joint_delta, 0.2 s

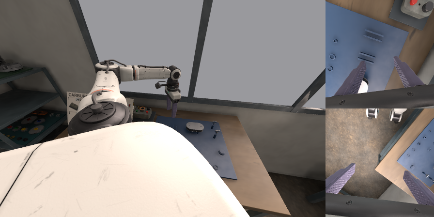R joints 132 5 -104 69 132 -97 61, 441 5 423, 0 0 -100, 0 100 0, 128. L joints 90 95 -97 93 89 -82 -4, 341 582 128, 0 1 -100, 3 100 1, 74. Torso joints 385. Base. Head 70 38. Camera 100 81 587, 27 74 -61, 94 -34 0

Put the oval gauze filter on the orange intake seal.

L490433506488505508474500 E500500
